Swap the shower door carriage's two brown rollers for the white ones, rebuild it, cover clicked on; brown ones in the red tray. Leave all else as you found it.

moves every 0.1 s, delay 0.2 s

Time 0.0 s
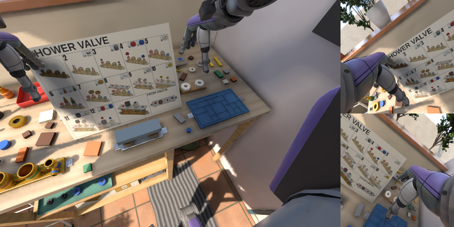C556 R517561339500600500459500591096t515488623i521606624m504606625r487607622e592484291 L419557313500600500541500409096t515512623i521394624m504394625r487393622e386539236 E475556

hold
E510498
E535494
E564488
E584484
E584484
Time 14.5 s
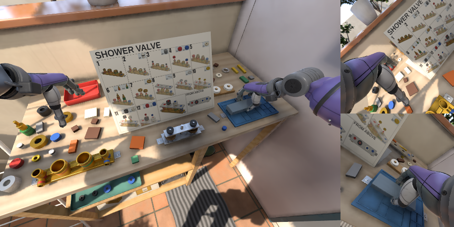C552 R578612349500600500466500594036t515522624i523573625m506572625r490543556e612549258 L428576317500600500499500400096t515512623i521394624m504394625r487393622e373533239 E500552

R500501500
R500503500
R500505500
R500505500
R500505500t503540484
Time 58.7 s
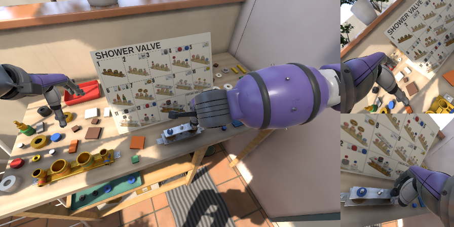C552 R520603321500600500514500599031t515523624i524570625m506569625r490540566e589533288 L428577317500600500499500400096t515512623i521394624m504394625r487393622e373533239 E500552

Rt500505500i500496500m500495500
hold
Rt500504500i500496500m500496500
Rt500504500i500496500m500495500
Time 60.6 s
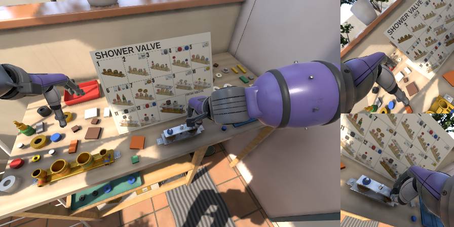C552 R520603321500600500474500597018t515530624i524563625m507563625r490541557e597529282 L428576317500600500499500400096t515512623i521394624m504394625r487393622e373533239 E500552

hold
R500499500
R501492500t503513496r499501499
R503485501e504488497
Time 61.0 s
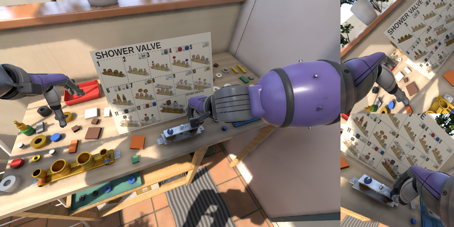C552 R520603321500600500472500596018t514530624i524563625m506563625r490542556e597529282 L428577317500600500499500400096t515512623i521394624m504394625r487393622e373533239 E500552

R514484506e509487491
R527486513e517488483
R538492519e524492476
R545497523500499500500e522495475
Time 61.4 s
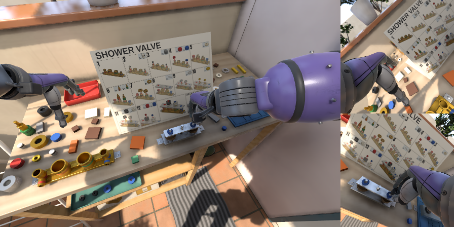C552 R524597323500600500472500596018t515530624i524563625m506563625r489543555e602524278 L428577317500600500499500400096t515512623i521394624m504394625r487393622e373533239 E500552

R548500523e521497475
R547499523e517496478
R547500523
R547499524
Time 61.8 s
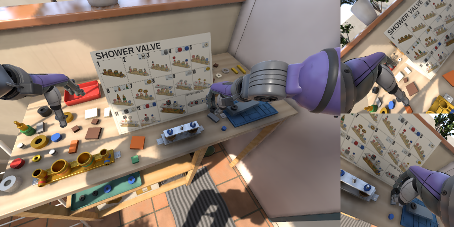C552 R546595333500600500472500596018t515530624i524563625m506563625r489543555e610521267 L428576317500600500499500400096t515512623i521394624m504394625r487393622e373533239 E500552

R548501523
R548500523500499499500
R547500523e502498497
R546501523e500498499
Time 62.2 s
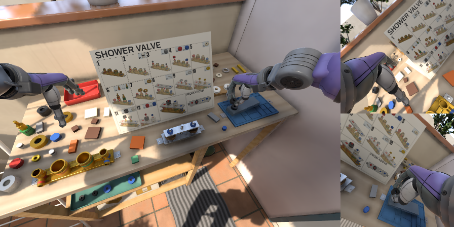C552 R564595342500600500472500596018t515530624i524563625m506563625r489543555e614522262 L428576317500600500499500400096t515512623i521394624m504394625r487393622e373533239 E500552

R544507522
R539516519
R525522512501499500500
R512525506
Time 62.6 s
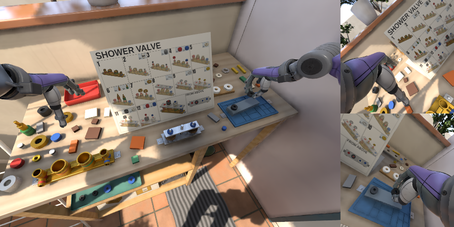C552 R584598352500600500471500596018t515530624i524563625m506563625r489543555e613524263 L428577317500600500499500400096t515512623i521394624m504394625r487393622e373533239 E500552

R504523502
R501519500
R499511500
hold
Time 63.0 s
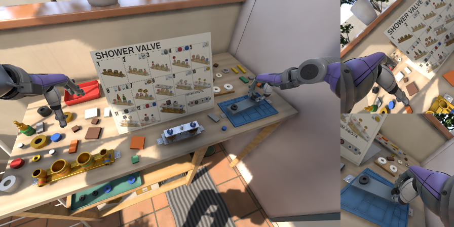C552 R589607354500600500470500595018t515530624i524563625m506563625r489543555e611529266 L428577317500600500499500400096t515512623i521394624m504394625r487393622e373533239 E500552

R500500500
hold
Rt500510498i499495499m500494498
Rt500503499i500498499m500498499
Rt500499500i500501500m500501500
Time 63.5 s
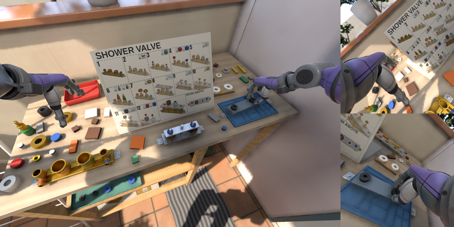C552 R589609354500600500470500595018t515530624i524563625m506563625r489543555e611530266 L428577317500600500499500400096t515512623i521394624m504394625r487393622e373533239 E500552

Rt500499500i500502500
R500498500t500499500i500502500m500502500
R500490500t500498500i500503500m500503500
R500481500t500494500i500506500m500507500r500499502e502489498
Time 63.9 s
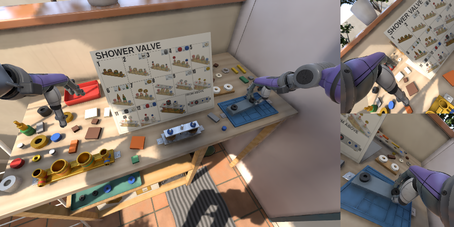C552 R589609354500600500470500595021t515528624i525565625m506564625r489543555e611529266 L428577317500600500499500400096t515512623i521394624m504394625r487393622e373533239 E500552

R500478500t500494500i499507500m500507500r500499505
R499480500499500500500r501498508
R500488500r501498507
Rr501499505
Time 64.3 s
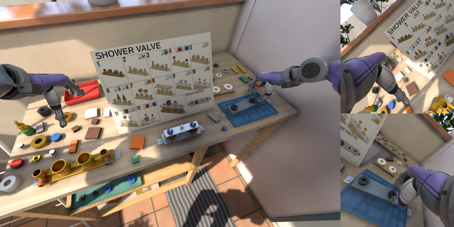C552 R589602354500600500470500595033t515523624i524571625m506571625r489542559e612525264 L428577317500600500499500400096t515512623i521394624m504394625r487393622e373533239 E500552

Rr500500503
Rr500500502
hold
Rt500496501i499505501m500496498
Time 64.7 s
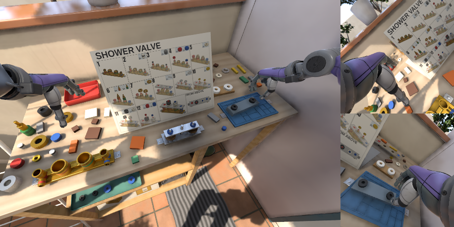C552 R589600354500600500470500595036t515522624i524572625m506572625r490540566e612525264 L428577317500600500499500400096t515512623i521394624m504394625r487393622e373533239 E500552

Rt500486502i497516502m499483487
Rt500475501i495526501m499473469
Rt501471498i493527498m500476460
Rt501479497i494518496m501488466
Ri498508497m501497482
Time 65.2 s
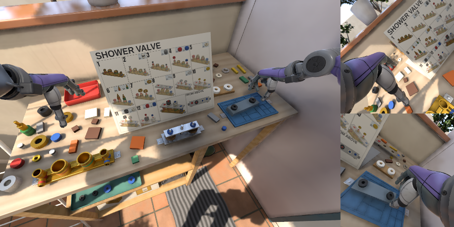C552 R589600354500600500470500595053t514504626i520594627m505550604r490540566e612525264 L428577317500600500499500400096t515512623i521394624m504394625r487393622e373533239 E500552

Ri499503499m501498493
Rm500500495
Rt500502501i499497501
Rt500507501i499490501
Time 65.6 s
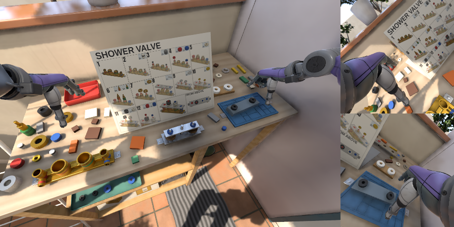C552 R589600354500600500470500595070t515488623i516603625m506542578r490540566e612525264 L428577317500600500499500400096t515512623i521394624m504394625r487393622e373533239 E500552

Rt500511501i500488501
Rt500513501i500489498
R498499499i500490490
R490494495i500488483
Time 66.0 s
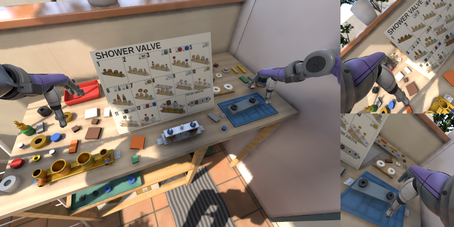C552 R589600354500600500470500595058t515495624i515593626m506543574r490540566e612525264 L428577317500600500499500400096t515512623i521394624m504394625r487393622e373533239 E500552

R481491491t500501497i501489484
R473491487t500505493i501490491
R468496484t500509486i501490497
R465499482500499500500t500511484i500495500
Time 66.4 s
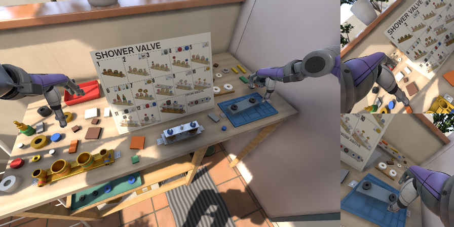C552 R583597352500600500470500595042t516504624i516578608m506543574r490540566e613523262 L428577317500600500499500400096t515512623i521394624m504394625r487393622e373533239 E500552

R464499483t500510487i500495500e500495500
R465499483t501510493i500498500e497495504
R464500482t501509498
R464500483t500501499i500497499m500500499
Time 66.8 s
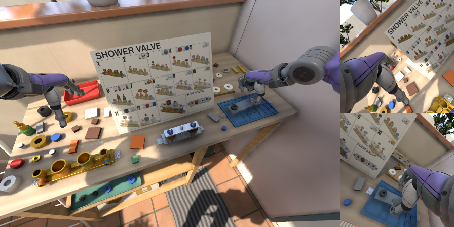C552 R568596344500600500469500595024t516517607i517570608m506543574r490540566e613521262 L428576317500600500499500400096t515512623i521394624m504394625r487393622e373533239 E500552

R464501483t500498500i500499500m500501500
R464501482500499500500t500501500
R465500482m500500501
R465500483t501504500e490499514
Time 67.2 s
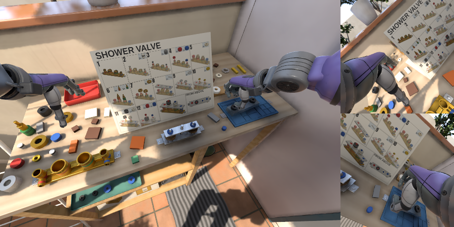C552 R553596337500600500469500595020t516521606i517568607m506543574r490540566e611522266 L428577317500600500499500400096t515512623i521394624m504394625r487393622e373533239 E500552

R465501483t500501499i500498499m501500500e488499516
R465500483t500502500i500501500e485501518
R465501482t500501500i500501500e485502518
R465503483500499500500e483505519
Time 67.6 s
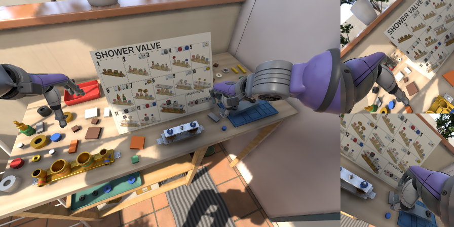C552 R537596330501600500469500595016t517524606i517568607m506543574r490540566e606522272 L428577317500600500499500400096t515512623i521394624m504394625r487393622e373533239 E500552

R467505485m499500500e482507519
R476511488e483508516
R486515493
R494515497
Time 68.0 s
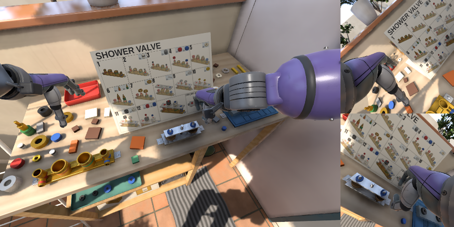C552 R523598323501600500468500595016t517525606i517569607m506544574r490540566e599525280 L428577317500600500499500400096t515512623i521394624m504394625r487393622e373533239 E500552

R499514499
R500513500
R500513500
R500513500
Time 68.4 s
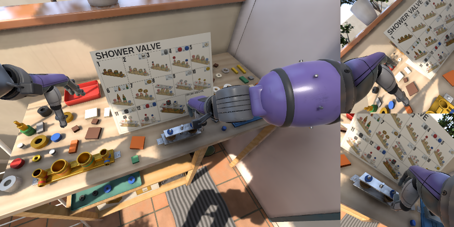C552 R521605322501600500468500595016t517525606i517569607m506544574r490540566e597529282 L428577317500600500499500400096t515512623i521394624m504394625r487393622e373533239 E500552

R500512500
R500507500
hold
hold
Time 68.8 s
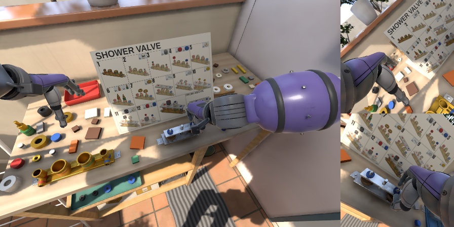C552 R520610322501600500468500595016t517525606i517569607m506544574r490540566e596532282 L428577317500600500499500400096t515512623i521394624m504394625r487393622e373533239 E500552

R501500500
hold
hold
hold
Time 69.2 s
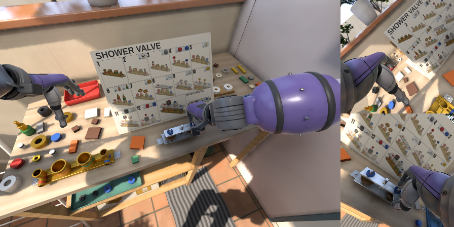C552 R521610321501600500468500595016t517525606i517569607m506544574r490540566e597532282 L428577317500600500499500400096t515512623i521394624m504394625r487393622e373533239 E500552

Rt500505500i500495500
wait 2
Ri501495500
Ri501495500
Rt501501500i501495500
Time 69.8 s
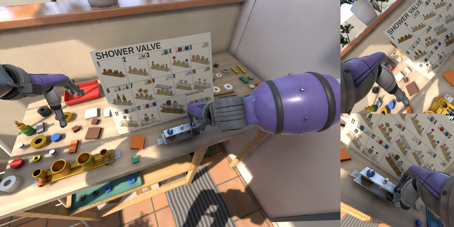C552 R521610321501600500468500595009t517530606i518564608m506543574r490540566e597532282 L428577317500600500499500400096t515512623i521394624m504394625r487393622e373533239 E500552

Rt501499500i500499499
Rt500501499i500498498m500500499r500500499
Rt500502499i500496498m500500497r500500497
hold
Rt501503499i501495499m500500497r500500497
R501501501t500504498i501494498m500500497r500500497
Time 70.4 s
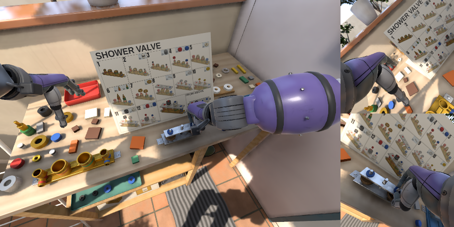C552 R521610322501600500468500595008t517530606i518563608m506544572r490540564e597532282 L428577317500600500499500400096t515512623i521394624m504394625r487393622e373533239 E500552

R501496501m500500497
R501488500t500505498i501493497m500500497r500500497e501489500
R503482502t500504498i501494497m500500497r500500497
R508481504500499500500t500502499i501496498m501500497
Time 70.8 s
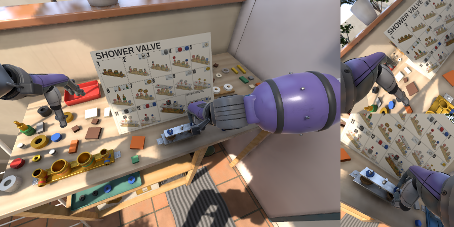C552 R521609322501600500468500595008t518531606i518563608m506544569r490540561e597530282 L428577317500600500499500400096t515512623i521394624m504394625r487393622e373533239 E500552

R520485510t500501499m500501498r500501499
R535491518500498500500r500502500
R546496523499498500500m500500501e522490476
R549498525500498501500e519490477
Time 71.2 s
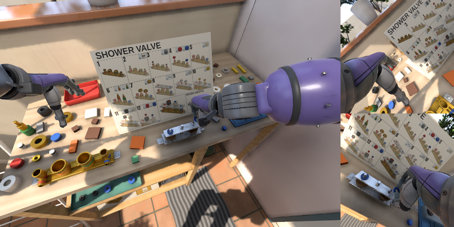C552 R527602325501600500467500594008t518530607i518562608m506544565r490541558e603525276 L428577317500600500499500400096t515512623i521394624m504394625r487393622e373533239 E500552

R550499525500498501500t500503498
R549500524500498500500i501495498m500500499r500500499e514500481
R550500525500498500500t500504498m500501498e511503485
R550500526500497499500i501494497r499501498e507502490
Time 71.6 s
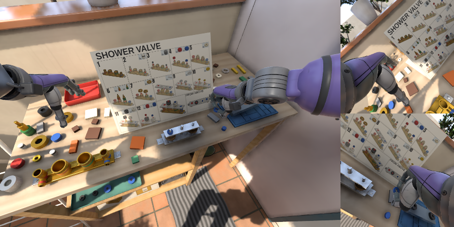C552 R548601335500600500464500593008t518531606i518562608m506544566r490542558e610523267 L428577317500600500499500400096t515512623i521394624m504394625r487393622e373533239 E500552

R550501526t500505498i501493497m500501498e505506493
R548503525500497500500
R544513521500497500500t500506497i501492497r500500499
R531522515m500500499
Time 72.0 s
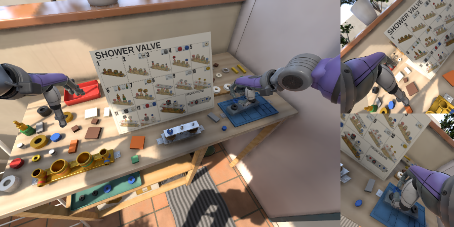C552 R573601347500600499460501592008t518531607i518562608m506545564r489543556e613524264 L428576317500600500499500400096t515512623i521394624m504394625r487393622e373533239 E500552

R519527509
R507524504501499500500
R501516501
R500507500t500505497i501494496
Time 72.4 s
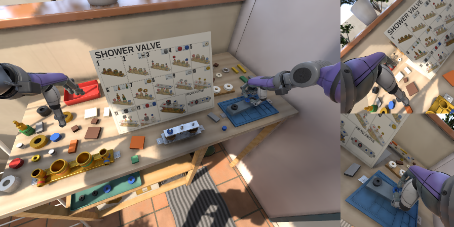C552 R582610351500600500458500591008t518531607i518562609m506545563r490543556e611531266 L428576317500600500499500400096t515512623i521394624m504394625r487393622e373533239 E500552

Rt500503498i501495497
Ri501496498m500500502r500499502
Rm500499503
Rt500501499i500498499m500500501r500500501
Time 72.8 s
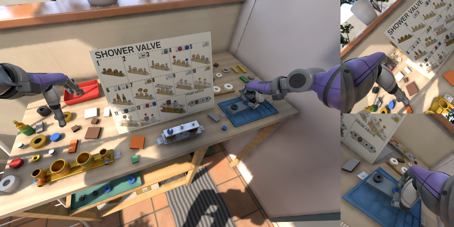C552 R582613352500600500458500591008t518531607i518562608m506545563r490543556e611532266 L428576317500600500499500400096t515512623i521394624m504394625r487393622e373533239 E500552

Rt499500500i499500500m500500498r500501499
Rt500499500i500501500
Rt500498500i500502500
R500494500t500497500i500503500
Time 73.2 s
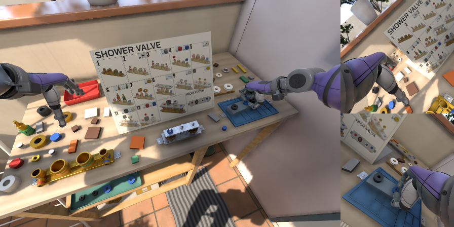C552 R582613351500600500458500591008t518530607i518562608m506545563r490543556e611532266 L428576317500600500499500400096t515512623i521394624m504394625r487393622e373533239 E500552

R500482500t500496500i500504500m500500501
R492473497t499496500i499505500m500499506r500498504e504483494
R478471490500501500500m500499508r500499505
R466477485499502500500m500498507r500499505
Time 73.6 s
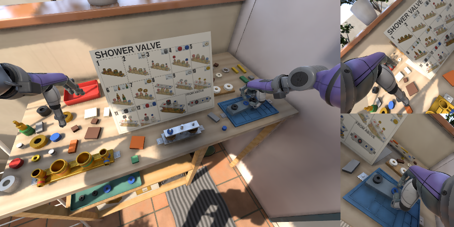C552 R582608351500600500458500591013t518527607i518566608m506545563r490543556e612528265 L428576317500600500499500400096t515512623i521394624m504394625r487393622e373533239 E500552

R458488480m500500506r500499505
R453496478500502500500r500499504
R451499477500502500500m500501503r500499504
R451500478
